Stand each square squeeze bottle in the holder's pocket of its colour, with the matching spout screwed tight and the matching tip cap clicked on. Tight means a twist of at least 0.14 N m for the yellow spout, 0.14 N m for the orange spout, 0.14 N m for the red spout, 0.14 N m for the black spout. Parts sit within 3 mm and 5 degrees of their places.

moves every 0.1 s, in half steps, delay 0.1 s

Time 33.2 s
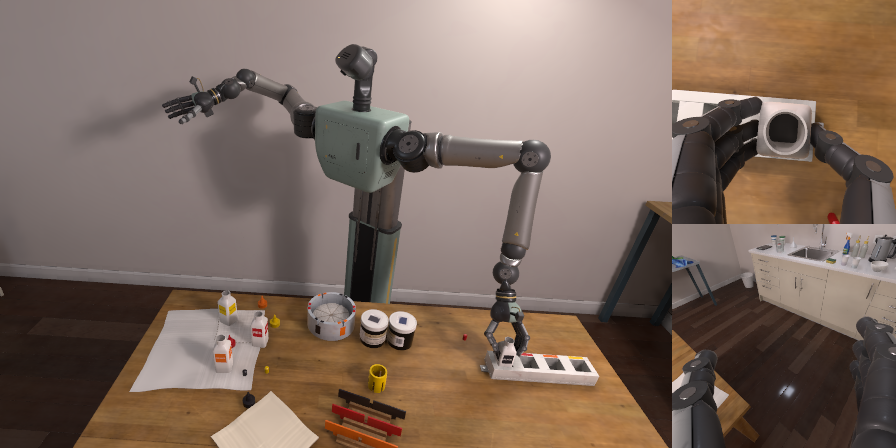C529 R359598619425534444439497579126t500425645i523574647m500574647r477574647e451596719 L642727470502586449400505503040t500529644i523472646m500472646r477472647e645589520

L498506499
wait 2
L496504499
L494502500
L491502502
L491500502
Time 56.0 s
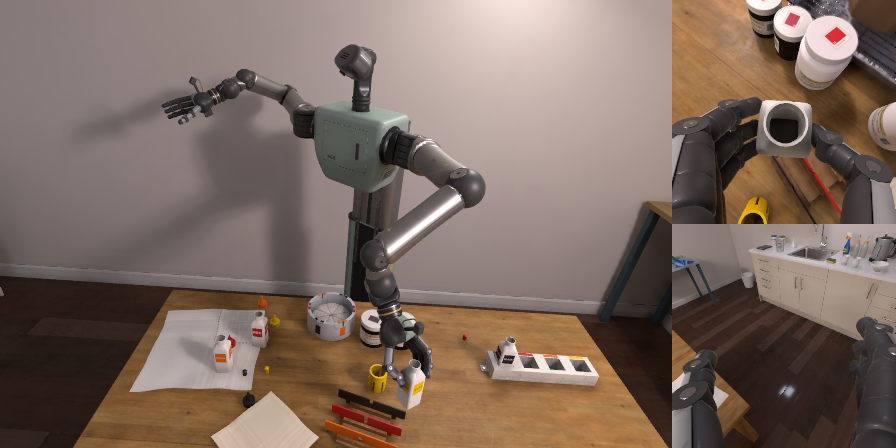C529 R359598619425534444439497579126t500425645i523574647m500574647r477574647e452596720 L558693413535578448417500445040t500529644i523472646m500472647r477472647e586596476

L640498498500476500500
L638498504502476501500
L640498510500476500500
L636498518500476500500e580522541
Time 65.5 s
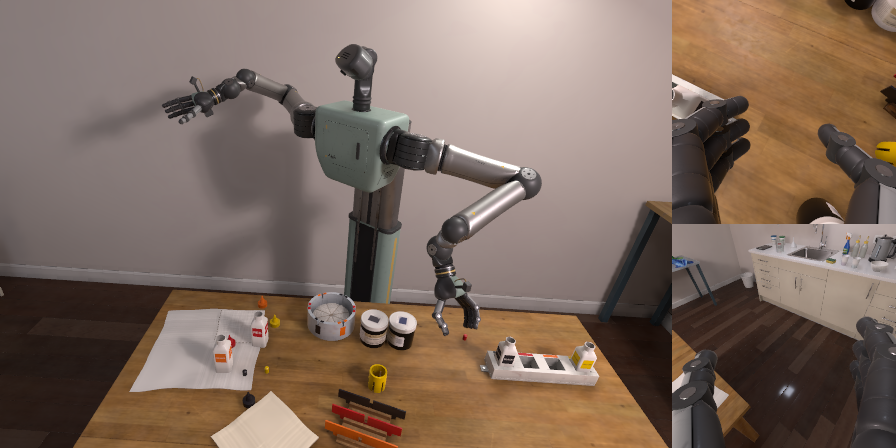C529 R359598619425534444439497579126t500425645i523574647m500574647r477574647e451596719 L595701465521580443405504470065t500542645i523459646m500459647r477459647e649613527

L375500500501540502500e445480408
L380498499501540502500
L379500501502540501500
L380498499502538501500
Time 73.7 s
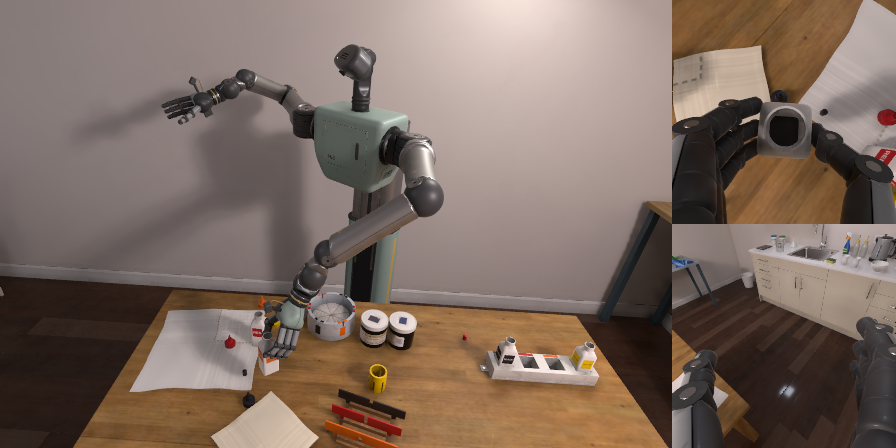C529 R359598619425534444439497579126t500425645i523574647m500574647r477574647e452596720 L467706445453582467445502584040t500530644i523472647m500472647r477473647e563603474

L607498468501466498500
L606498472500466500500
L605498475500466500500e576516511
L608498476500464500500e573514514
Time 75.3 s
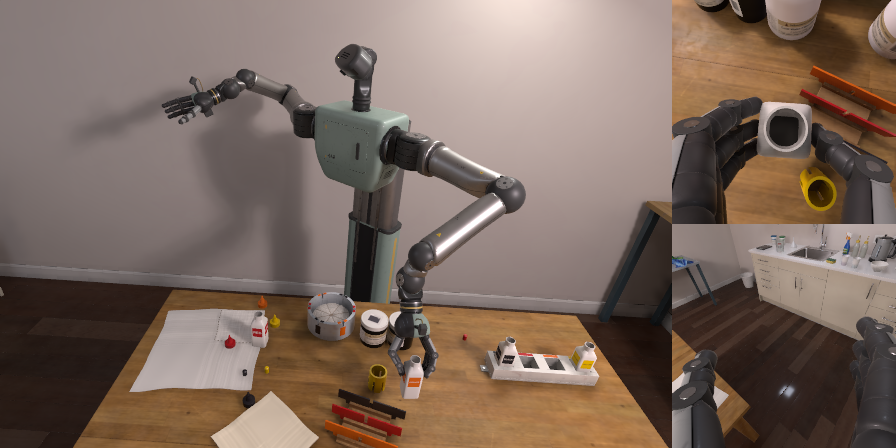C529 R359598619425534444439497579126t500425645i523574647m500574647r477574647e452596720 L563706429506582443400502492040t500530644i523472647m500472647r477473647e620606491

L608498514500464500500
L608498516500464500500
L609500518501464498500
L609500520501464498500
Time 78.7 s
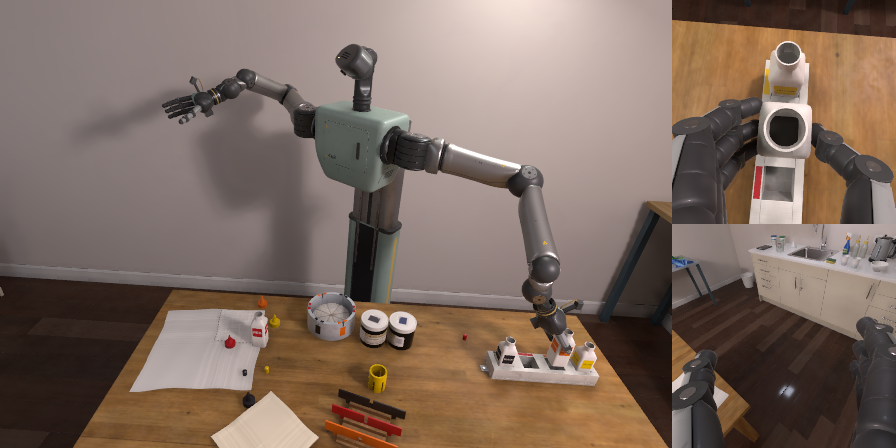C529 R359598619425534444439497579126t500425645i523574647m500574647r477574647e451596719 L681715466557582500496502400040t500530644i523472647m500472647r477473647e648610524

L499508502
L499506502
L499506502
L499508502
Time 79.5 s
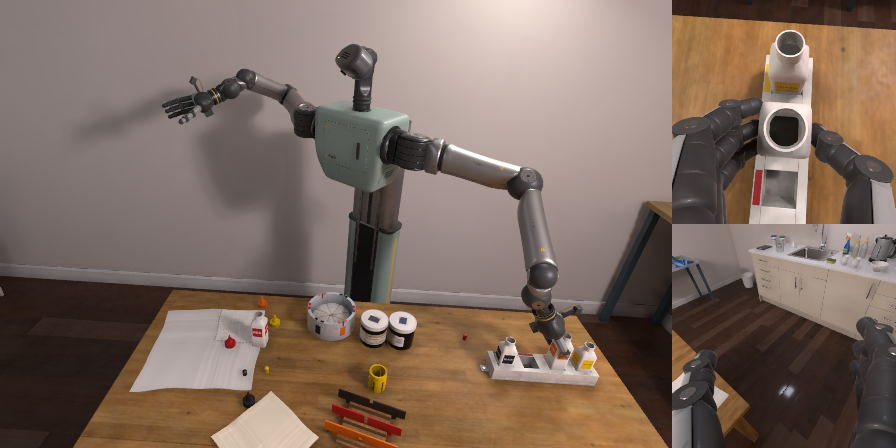C529 R359598619425534444439497579126t500425645i523574647m500574647r477574647e451596719 L681719467557582501496504400040t500530644i523472647m500472647r477473647e646610521

L498510499e494492486
L499510502
L499508502
L499508502
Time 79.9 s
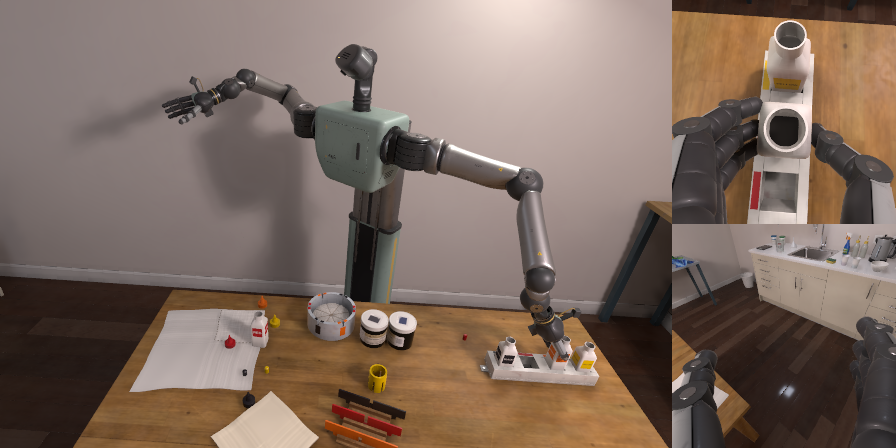C529 R359598619425534444439497579126t500425645i523574647m500574647r477574647e451596719 L681722466557582501496504400040t500530644i523472647m500472647r477473647e644609518

L499510502
L500510500
L500508500e492496485
L499508502e492492485
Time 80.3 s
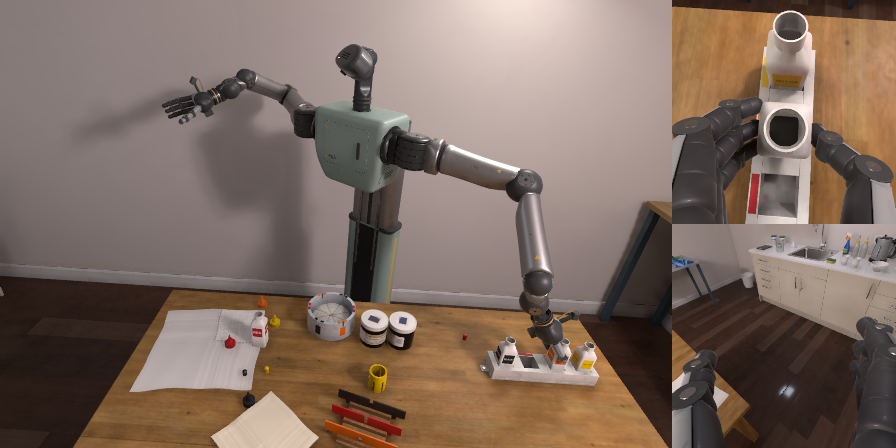C529 R359598619425534444439497579126t500425645i523574647m500574647r477574647e451596719 L681725466557582501496504400040t500530644i523472647m500472647r477473647e643610515

L499510502
L498510501
L500510500
L499508502
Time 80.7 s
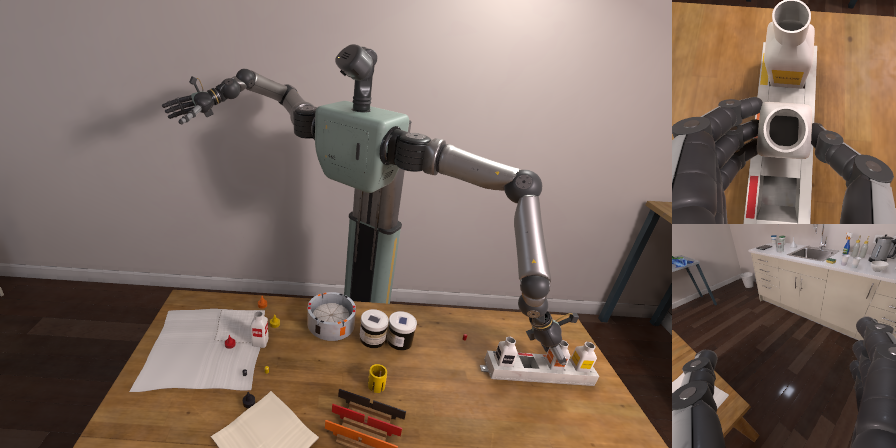C529 R359598619425534444439497579126t500425645i523574647m500574647r477574647e451596719 L681727467557582501496504400040t500530644i523472647m500472647r477473647e641609512

hold
hold
hold
L500500500
hold
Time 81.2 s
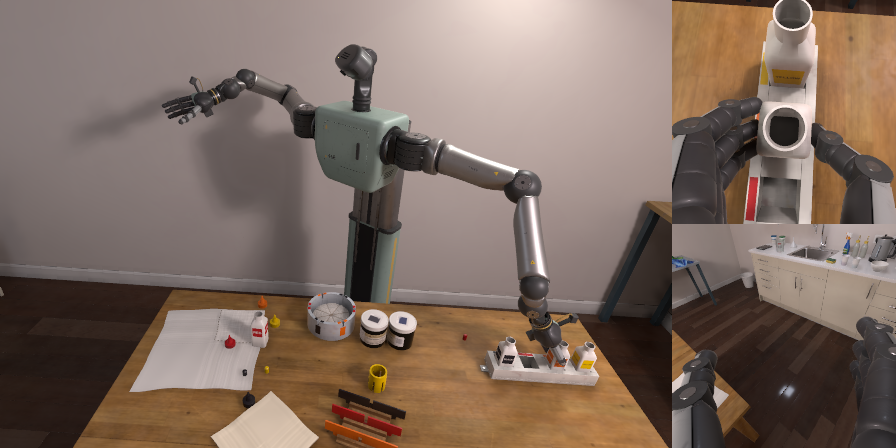C529 R359598619425534444439497579126t500425645i523574647m500574647r477574647e451596719 L681727467557582501496504400040t500529644i523472647m500472647r477473647e640609511

Lt500485496i500509497r500509497
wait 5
Lt500489498i500507499m500507499r500507499
Lt500496500i500502500m500502500r500502500
L499502502t500501500i500499500m500499500r500499500
hold
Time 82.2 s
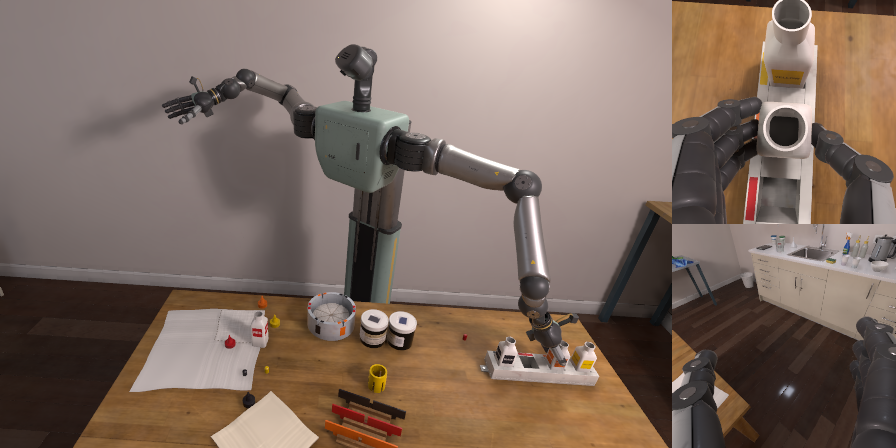C529 R359598619425534444439497579126t500425645i523574647m500574647r477574647e451596719 L681727467557582501496504400041t500530645i523471646m500472647r477472647e640609511

Lr500499500
Lt500500499i500499500m500499500
L500500500t500502500i500497500m500497500r500497500
Lt500507500i500493500m500492500r500492500
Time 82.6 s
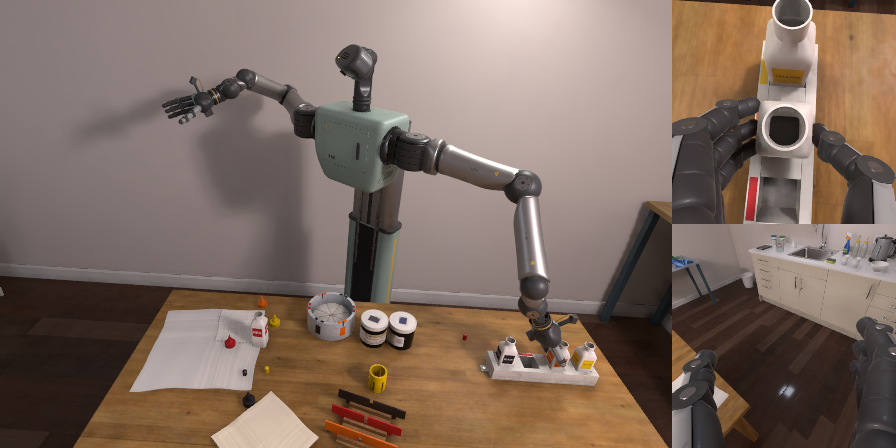C529 R359598619425534444439497579126t500425645i523574647m500574647r477574647e451596719 L681728467557582501496504400044t500532645i523470646m500470647r477471647e640609511

Lt500511500i500490500m500490500r500490500
L499498502m500491500r500491500
Lt500506500
hold
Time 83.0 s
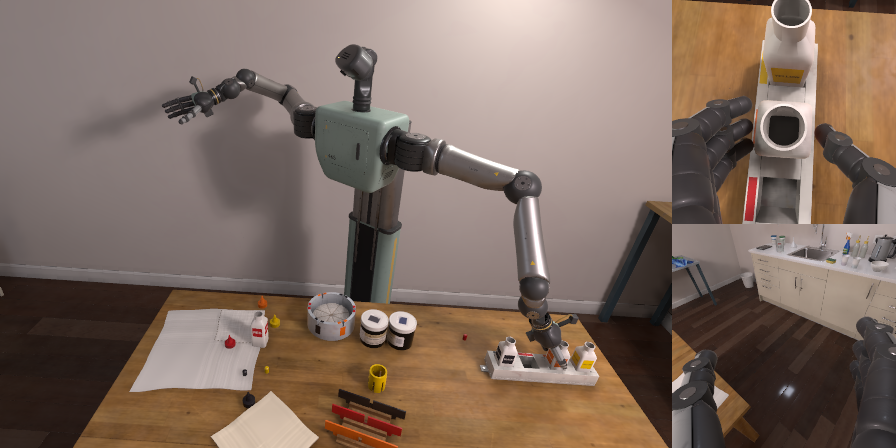C529 R359598619425534444439497579126t500425645i523574647m500574647r477574647e451596719 L681728466557582501496504400062t500540645i523461646m500461647r477462647e640609511

Lm500499500
hold
L499494502e501492498
L499474502500502500500e513482514
L498450501500506500500e527476537
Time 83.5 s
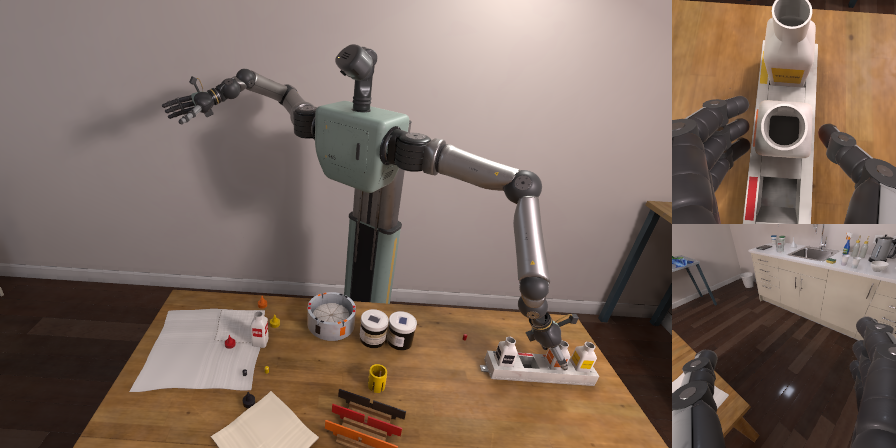C529 R359598619425534444439497579126t500425645i523574647m500574647r477574647e451596719 L681727467557582501496504400066t500543645i523459646m500459647r477459647e640608511

Re500502500 L495432505501520502500e540464565
L486426506501538502500
L460436510499550502500
L428456511499552504500
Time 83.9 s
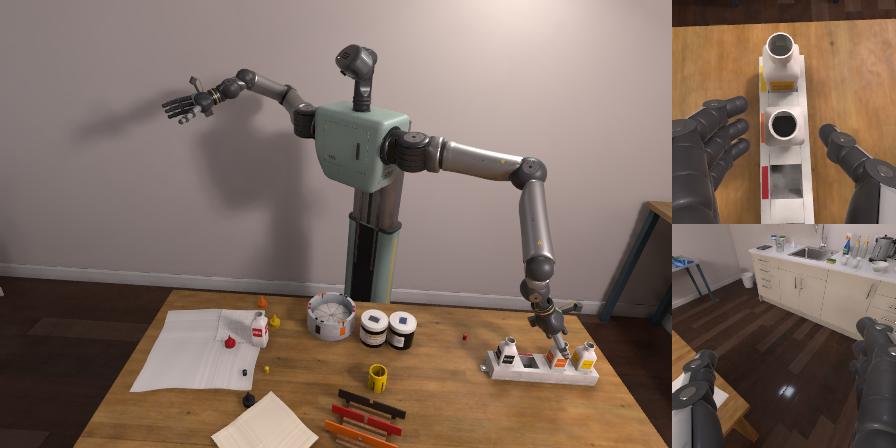C529 R359598618425534444439496579126t500425645i523574647m500574647r477574647e451596719 L680714467555583493480505402066t500543645i523459646m500459647r477459647e648601524

L406476511501546502500e515474552
L395486512501542502500e510486532
L391494511501536502500e504492516
L391496511501532502500e500496500
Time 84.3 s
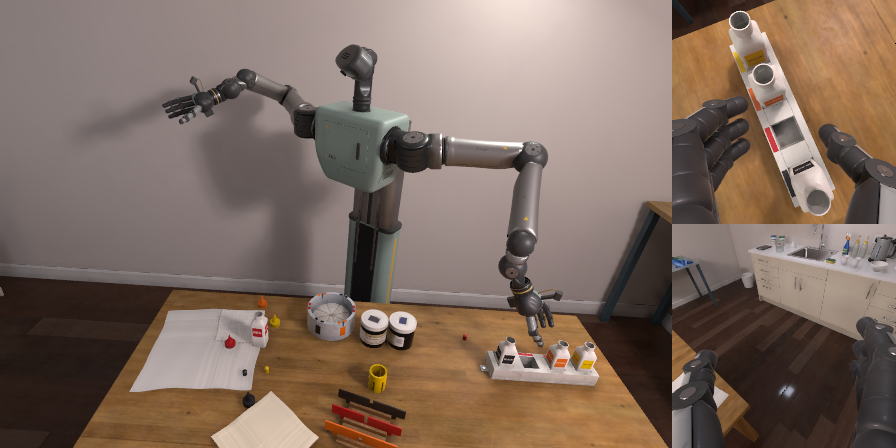C529 R359598619425534444439497579126t500425645i523574647m500574647r477574647e451596719 L661707469548584474447504415066t500543645i523459646m500459647r477459647e652595536

L391498511501532502500e498502491
L392500513501534502500e497502489
L394502514501538502500e497504487
L392500513501540502500
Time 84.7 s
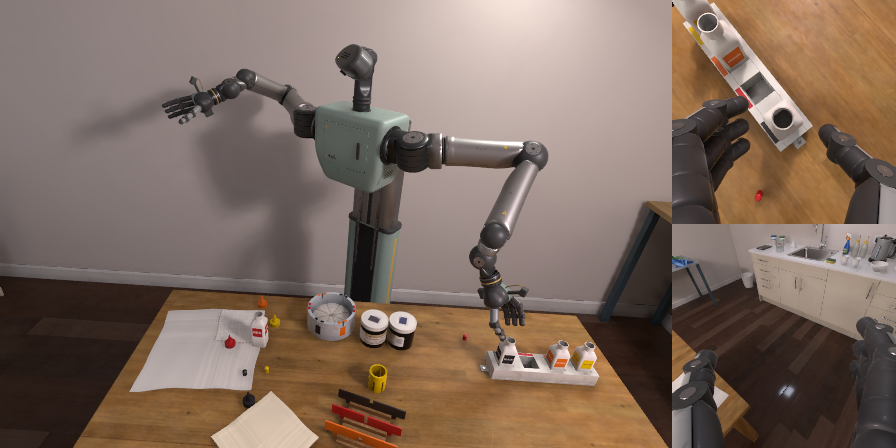C529 R359598619425534444439497579126t500425645i523574647m500574647r477574647e451596719 L636707472539585464427504431066t500543645i523459646m500459647r477459647e652595535

L390500513501540502500
L393500511501540502500
L393500510503540503500e488512470
L393500511504542501500e485518465
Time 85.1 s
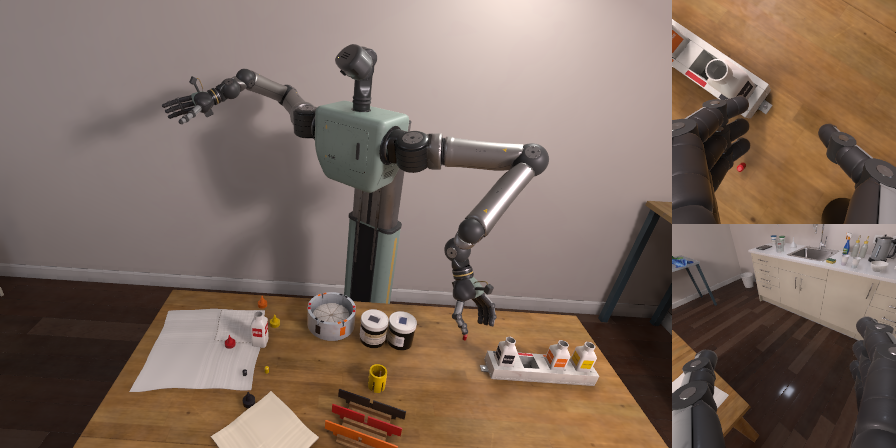C529 R359598619425534444439497579126t500425645i523574647m500574647r477574647e451596719 L612707474525585455410504457066t500543645i523459646m500459647r477459647e650595529

L393500511502542501500e483522458
L391500511501540502500
L393500511501540502500
L393498510500540500500
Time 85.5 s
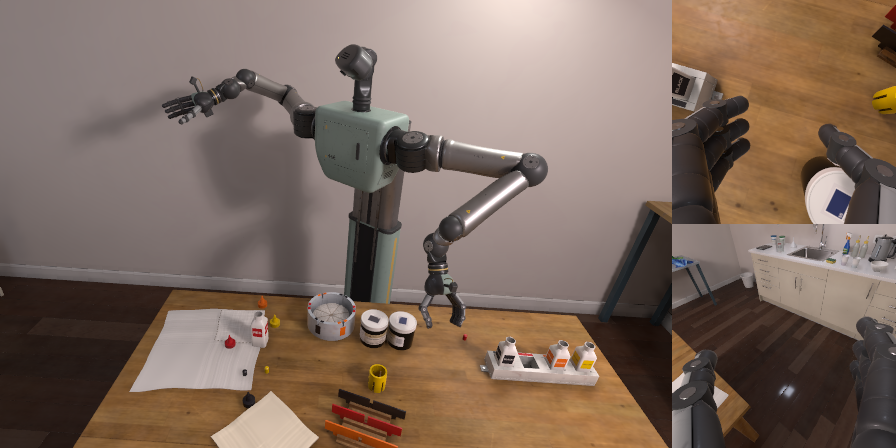C529 R359598619425534444439497579126t500425645i523574647m500574647r477574647e451596719 L588707477510587451401504487066t500543645i523459646m500459647r477459647e646600519

L393500510500542500500
L393500511500542500500
L393498511500540500500
L393498511502540501500
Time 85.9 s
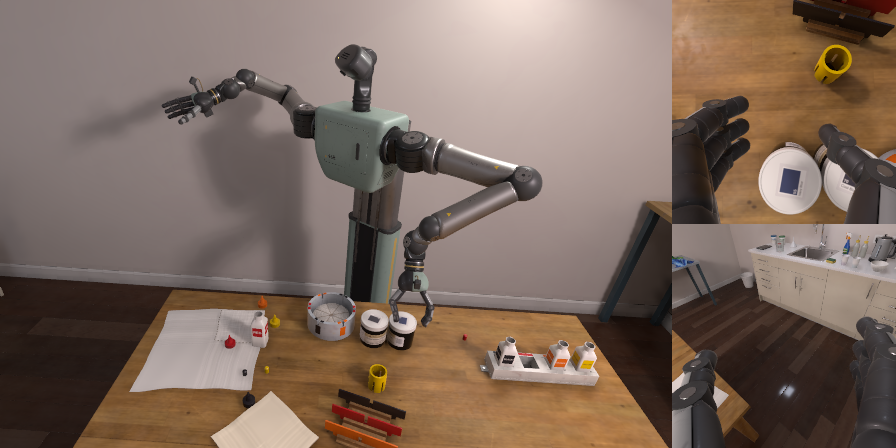C529 R359598619425534444439497579126t500425645i523574647m500574647r477574647e451596719 L564707479494586450402504519066t500543645i523459646m500459647r477459647e636605506

L393500510499540502500
L393500511499540502500
L395498510500540500500e430518447
L392498509500542500500e425514450
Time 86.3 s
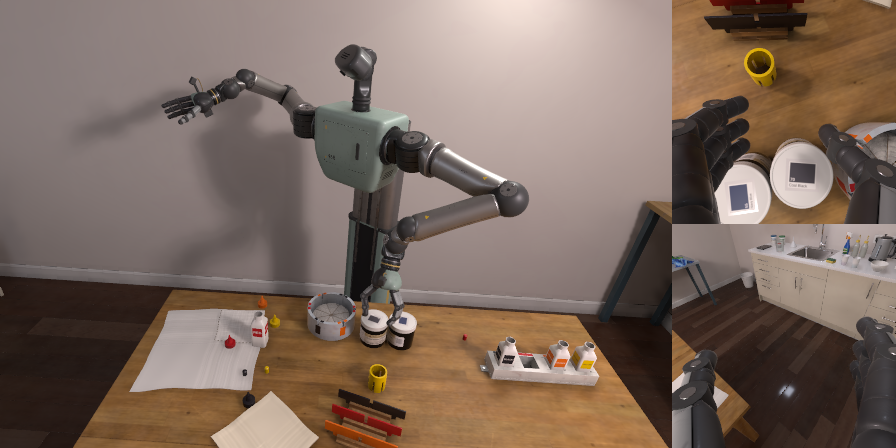C529 R359598619425534444439497579126t500425645i523574647m500574647r477574647e451596719 L540707482479586454412504547066t500543645i523459646m500459647r477459647e623612493

L393498510500540500500e426512454
L393498511500542500500
L395498512499542502500
L393498511499540502500e423506470
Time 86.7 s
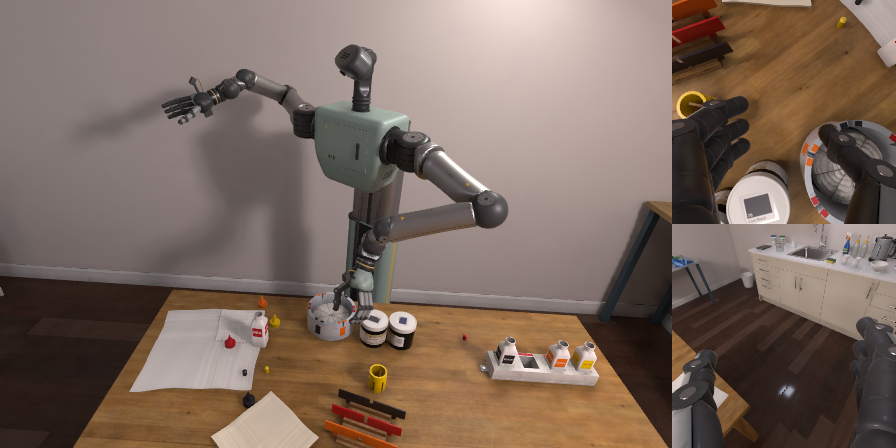C529 R359598619425534444439497579126t500425645i523574647m500574647r477574647e451596719 L515707484467587463431505573066t500543645i523459646m500459647r477459647e605615483

L395498510498540501500e416500474
L393498510498540501500
L395500510498540499500
L393498510498542499500
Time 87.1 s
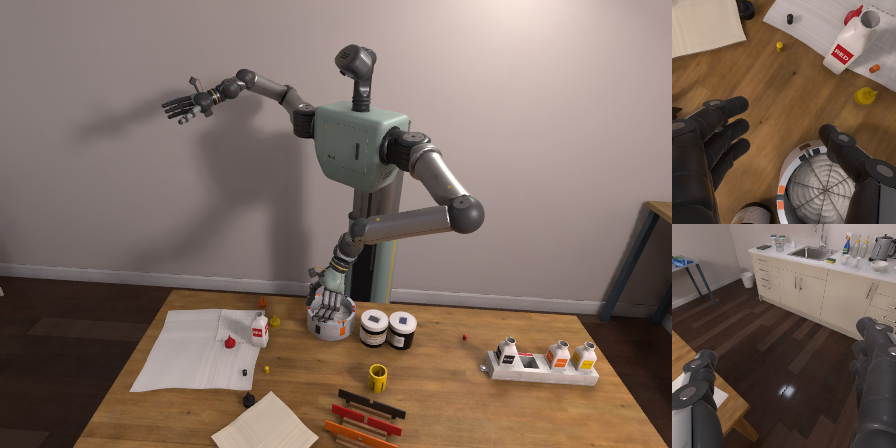C529 R359598619425534444439497579126t500425645i523574647m500574647r477574647e451596719 L491707487456586474457506590066t500543645i523459646m500459647r477459647e588616477

L393496510499540498500
L395498510502540492500
L398498509508538488500
L404500508510534486500e379472510
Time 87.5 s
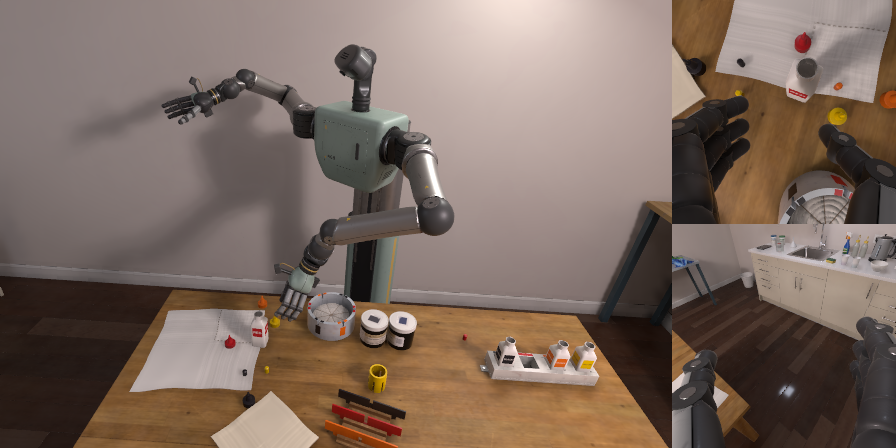C529 R359598619425534444439497579126t500425645i523574647m500574647r477574647e451596719 L467707489453588488487507599066t500543645i523459646m500459647r477459647e567616475

L427506509507530490500e386442514
L456508502501524496500e417434514
L484504498498512499500e460458510
hold
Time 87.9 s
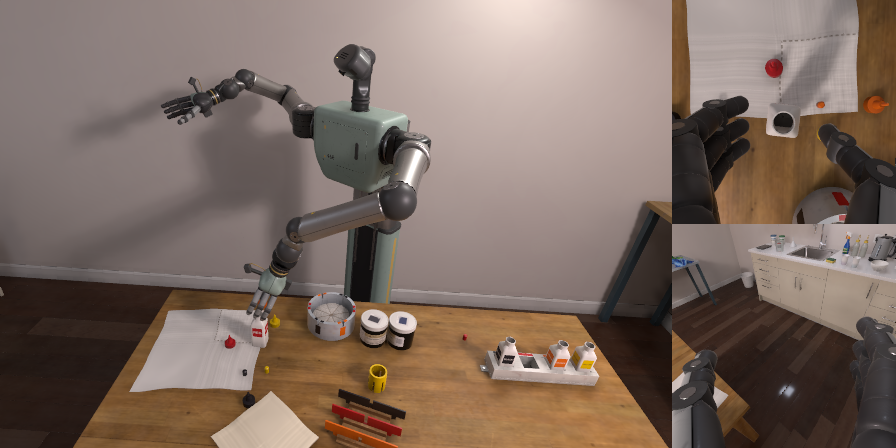C529 R358598619425534444439497579126t500425645i523574647m500574647r477574647e451596720 L450709491459591502511502599066t500543645i523459646m500459647r477459647e544606478

hold
hold
hold
hold
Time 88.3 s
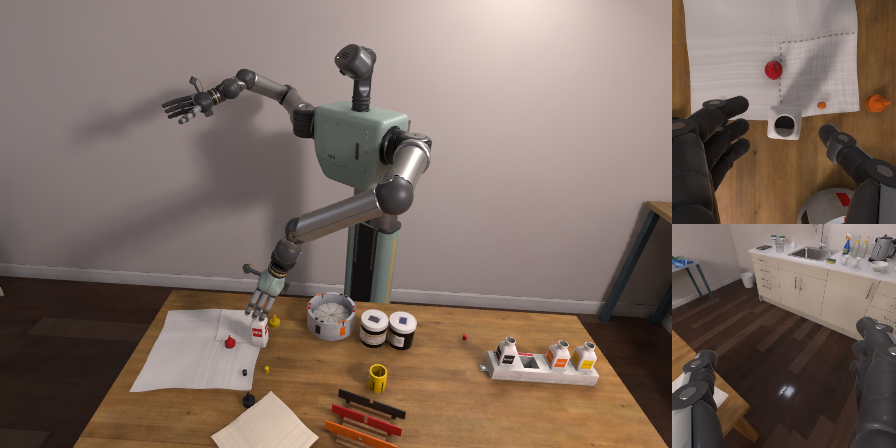C529 R359598619425534444439497579126t500425645i523574647m500574647r477574647e452596720 L450709491459591502512503599066t500543645i523459646m500459647r477459647e543604478

L501516502t500496500i500504500m500503500r500503500
L503536503t500497500i500501500m500501500r500501500e484510506
L506546502502502501500t500492500i500504500m500504500r500504500e477510508
L504548499t500498500i500502500m500502500e477518508
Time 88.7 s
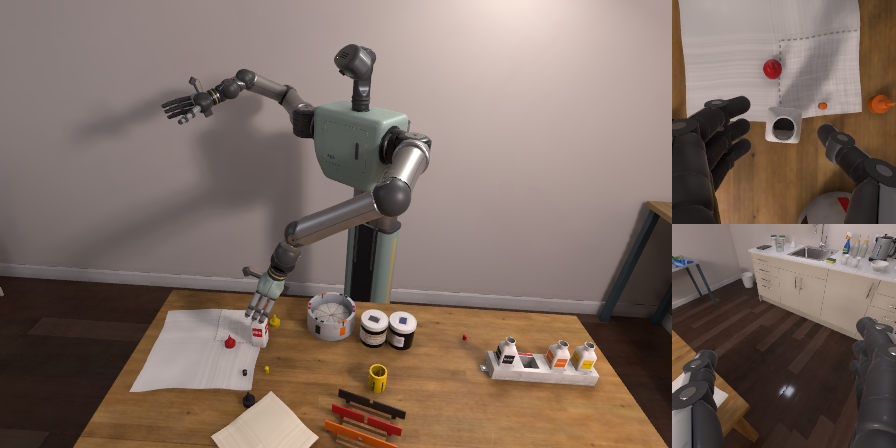C529 R359598619425534444439497579126t500425645i523574647m500574647r477574647e452596720 L449713491459591502512503599063t500541645i523461646m500460647r477460647e541606479

L504550501500500500500t500496500i500503500m500503500e479524509
L504546501t500501500i500501500e481520509
L502536501e481516509
L502530501t500501500e488518507
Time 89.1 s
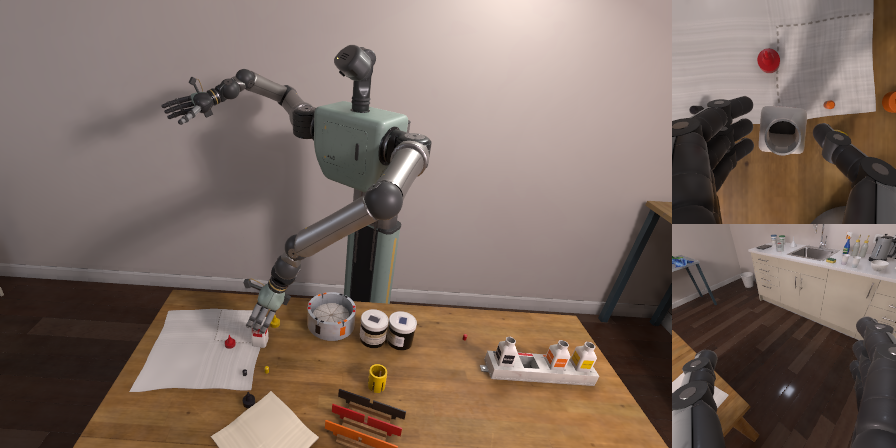C529 R359598619425534444439497579126t500425645i523574647m500574647r477574647e451596719 L450724491460592503513502599057t500537645i523463646m500463647r477463647e537610481

L504518501e493514504
hold
hold
hold
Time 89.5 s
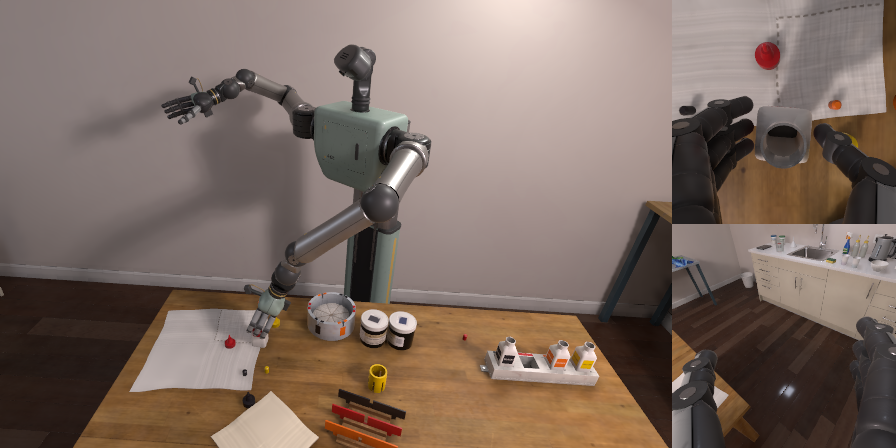C529 R359598619425534444439497579126t500425645i523574647m500574647r477574647e451596720 L449728491460591503513502599057t500538645i523463646m500463647r477463647e535612481

hold
hold
L506498500
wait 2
L502498501
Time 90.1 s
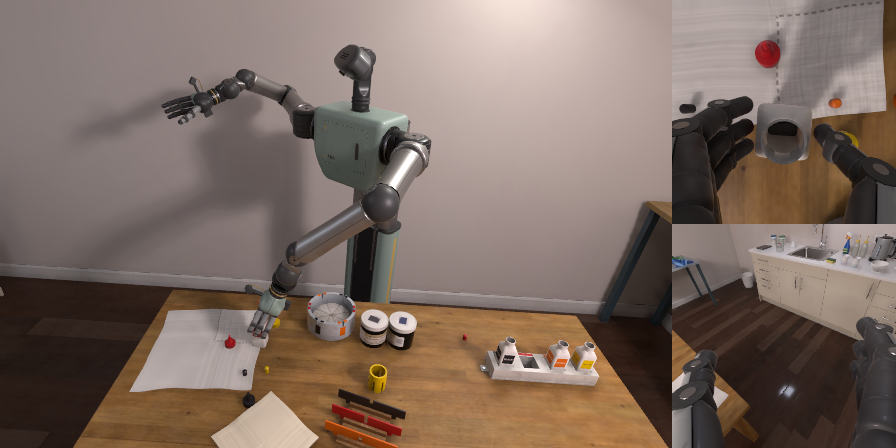C529 R359598619425534444439497579126t500425645i523574647m500574647r477574647e451596720 L450728491460591503513502599057t500538645i523463646m500463647r477463647e535612481

hold
Lt500498500i500502500m500502500r500502500
Lt500495500i500505500m500505500r500505500
Lm500505500r500505500
Lt500495500i500505500m500505500r500505500
Lt500495500i500505500m500506500r500505500
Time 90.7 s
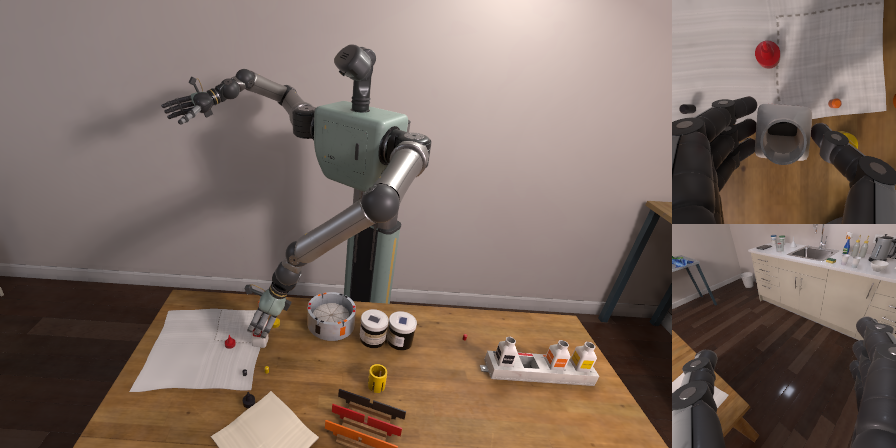C529 R359598619425534444439497579126t500425645i523574647m500574647r477574647e451596720 L450728491460591503513502599050t500534645i523467646m500467647r477467647e535612481

Lt500495500i500505500m500506500r500505500
Lt500495500i500505500m500506500r500505500
Lt500499500i500500501m500501499r500501500
Lt500493498i500502499m500504498r500503499
Lt500487496i500505498m500507498r500506498
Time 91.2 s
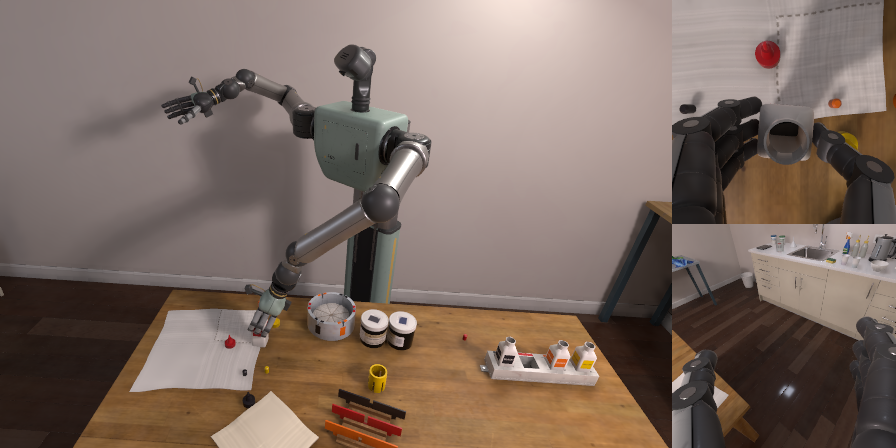C529 R359598619425534444439497579126t500425645i523574647m500574647r477574647e451596720 L450728491460591503513502599043t500532645i523471647m500471647r477471647e535612481

Lt500483495i500508498m500509498r500508498
hold
Lt500484496i500508498m500510498r500508498
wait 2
L507474498500498500500
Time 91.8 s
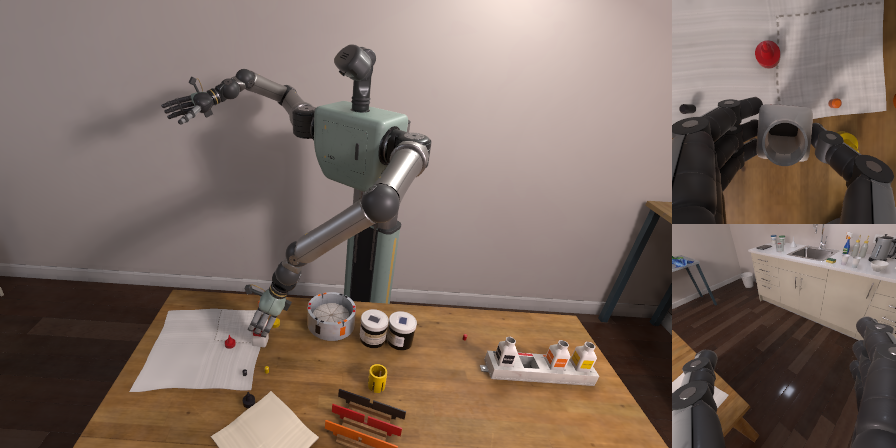C529 R359598619425534444439497579126t500425645i523574647m500574647r477574647e451596720 L450728491460591503513502599040t500530644i523472646m500472646r477472646e535612481

L516450494499494502500
L539434488495482509500
L565428483492470514500
L577424478491464516500
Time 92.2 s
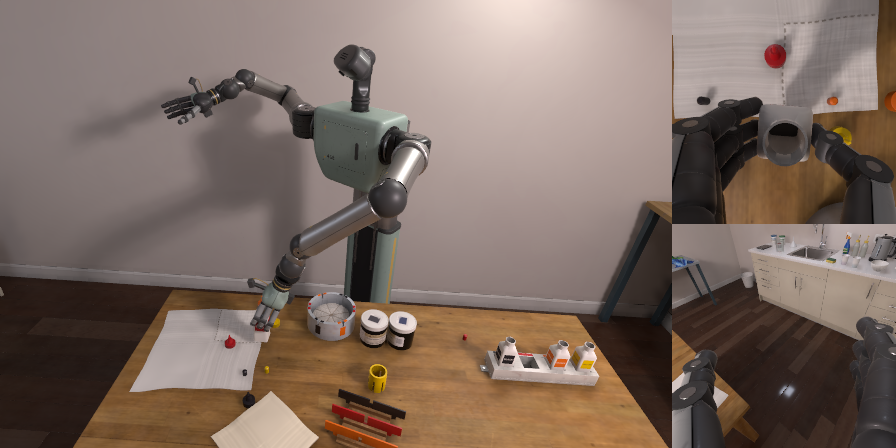C529 R358598619425534444439497579126t500425645i523574647m500574647r477574647e452596720 L454720490457590499506504600040t500530644i523472646m500472646r477472646e542606478

L577426478494462513500
L575428477498462506500
L575428476501464502500e569454499
L577434476502464501500e574468502
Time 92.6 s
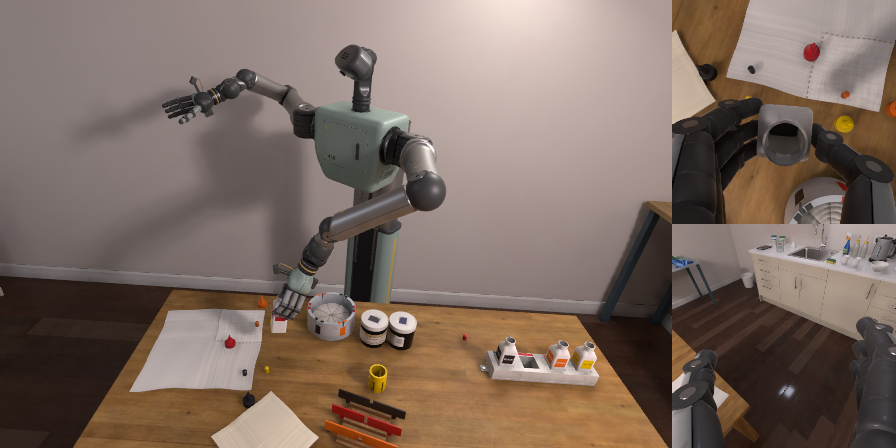C529 R359598619425534444439497579126t500425645i523574647m500574647r477574647e451597720 L470703484452586482477508597040t500530644i523472646m500472646r477472646e563597474

L584438476502462501500e584488505
L591446474502462499500
L595454473504460499500
L599464474504458499500
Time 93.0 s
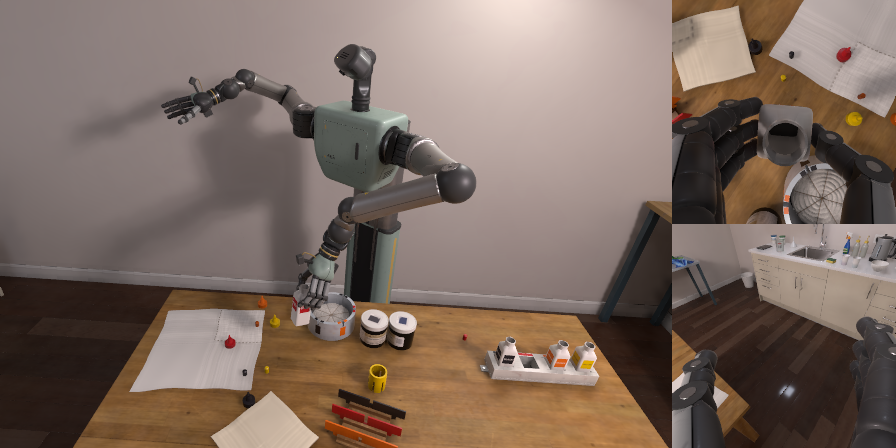C529 R359598619425534444439497579126t500425645i523574647m500574647r477574647e451596720 L488689478458586471451506587040t500530644i523472646m500472646r477472646e581592475

L600476476502458499500e572508518
L603486475501458498500e569518519
L605494475500458500500e568516523
L606498478502458501500e567512527
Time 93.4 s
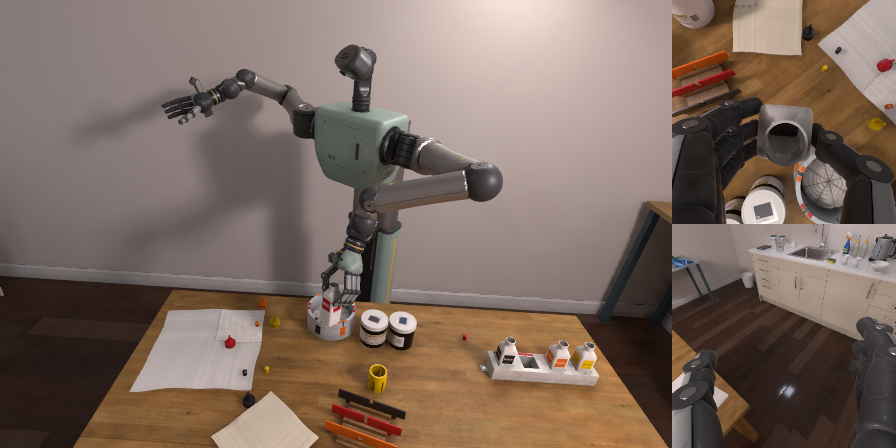C529 R359598619425534444439497579126t500425645i523574647m500574647r477574647e451596719 L510683473468586461426504568040t500530644i523472646m500472646r477472646e599593480

L607500480502460499500
L606500484501462498500
L606502484500462500500
L606500486500462500500
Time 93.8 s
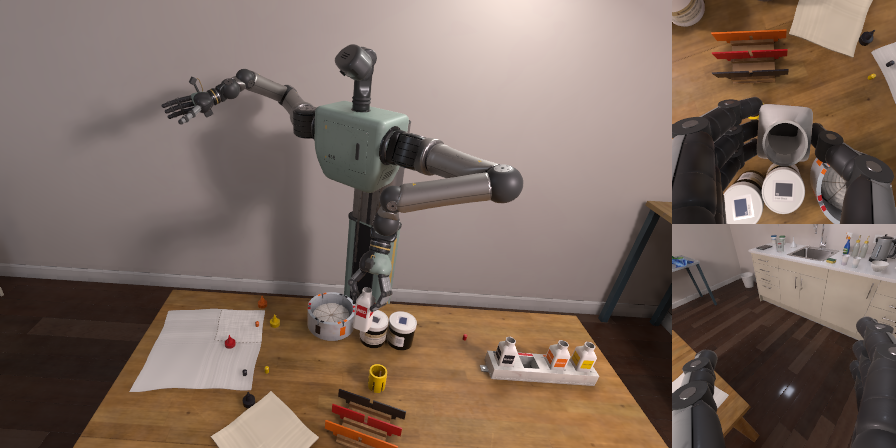C529 R359598619425534444439497579126t500425645i523574647m500574647r477574647e451596719 L533683468481587454409503542040t500530644i523472646m500472646r477472646e615597487

L607498489501462498500
L605500488501462498500
L605500490498462499500
L605500494498462499500e554522561
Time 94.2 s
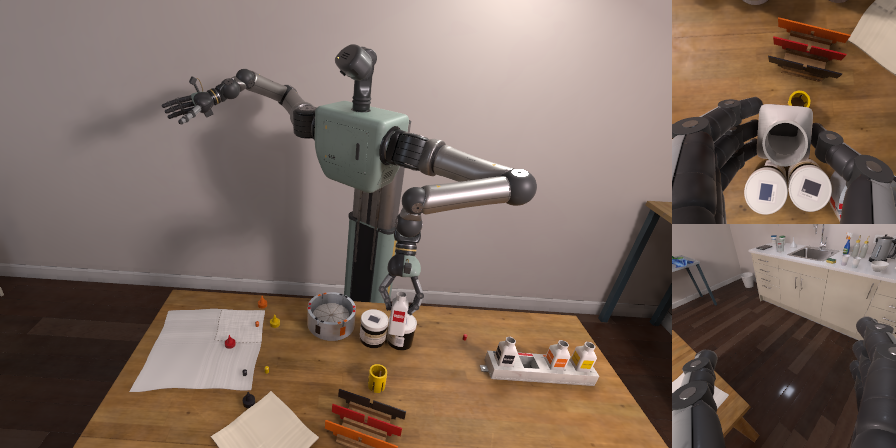C529 R359598619425534444439497579126t500425645i523574647m500574647r477574647e451596719 L557683464495587451401502515040t500530644i523472646m500472646r477472646e631605500

L609500495500462500500e548504565
L607500497500462500500e541490561
L606498499500462500500e535482560
L606498499498462499500e532470557
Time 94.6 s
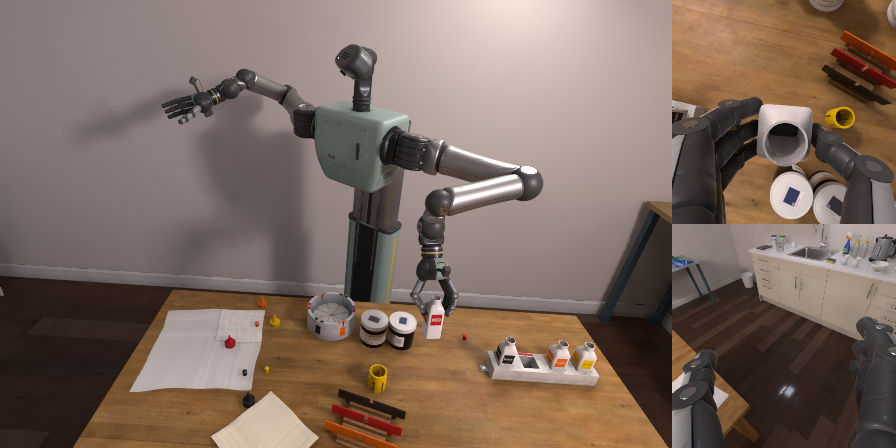C529 R359598619425534444439497579126t500425645i523574647m500574647r477574647e451596719 L580684463509587451401501485040t500530644i523472646m500472646r477472646e643607515

L608498499498462499500e529460554
L606498501498462499500e521456550
L605498505498462499500e515448544
L604498506498464499500e510452538
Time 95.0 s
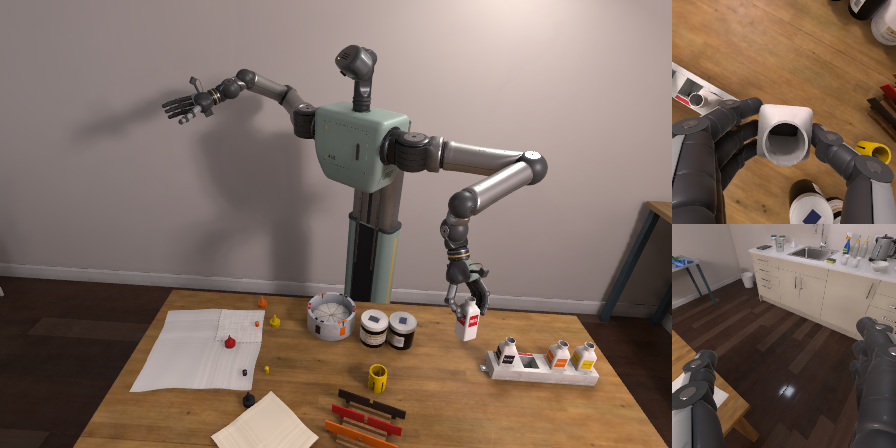C529 R359598619425534444439497579126t500425645i523574647m500574647r477574647e451596719 L604683462522586455409501458040t500530644i523472646m500472646r477472646e649599527

L608498508498462499500
L606498507499462502500
L606500509499462502500
L604500513501464502500e507492533
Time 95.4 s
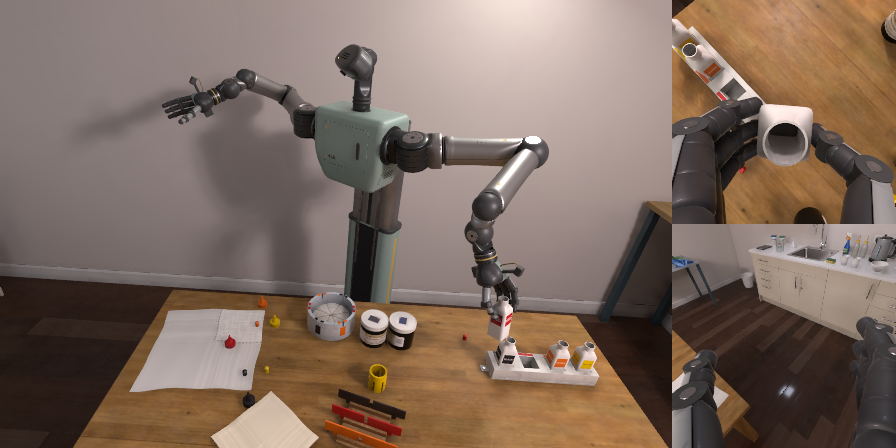C529 R359598619425534444439497579126t500425645i523574647m500574647r477574647e451596719 L628683464534586462425500433040t500530644i523472646m500472646r477472646e652591537

L603504512505464505500e506500524
L603516512510458509500e501506502
L595534510511454511500e497512481
L569562507508454508500e492520456
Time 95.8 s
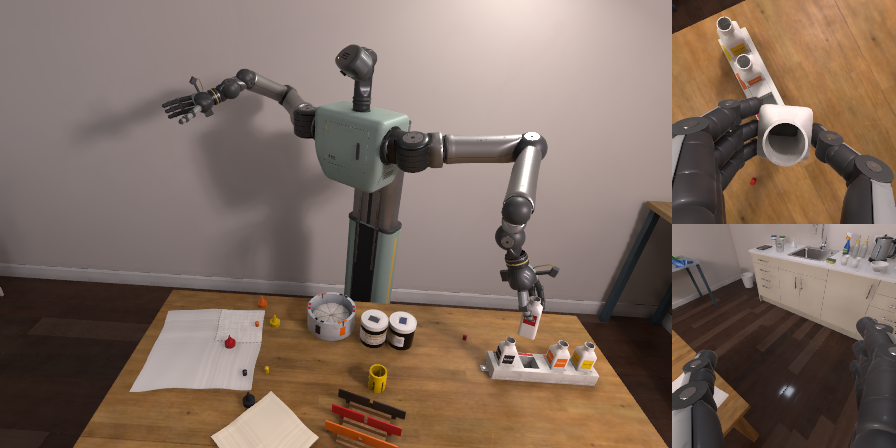C529 R359598619425534444439497579126t500425645i523574647m500574647r477574647e451596719 L651685466539589477448501414040t500530644i523472646m500472646r477472646e653590541

L543586502503452503500e486530440
L519594499501458498500e480532432
L504592501499466498500e477532433
L498572501499474498500e478526446
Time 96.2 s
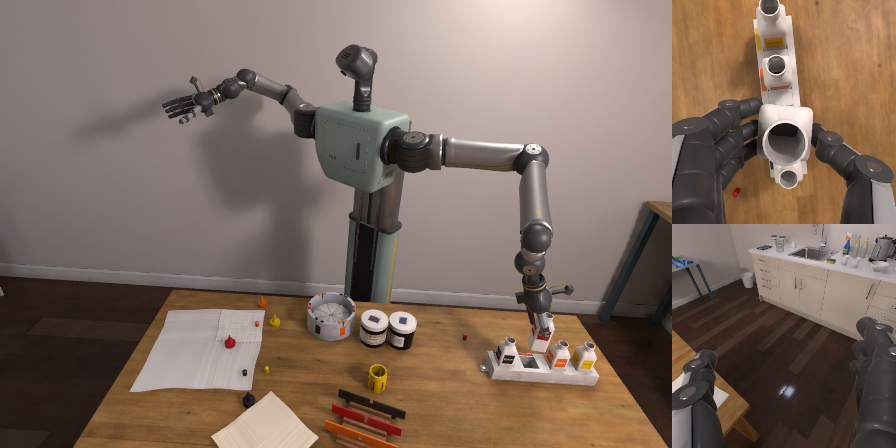C529 R359598619425534444439497579126t500425645i523574647m500574647r477574647e451596719 L662703467540591495481503402040t500530644i523472646m500472646r477472646e650596529

L498546501500480500500
L499522502500490500500
hold
hold
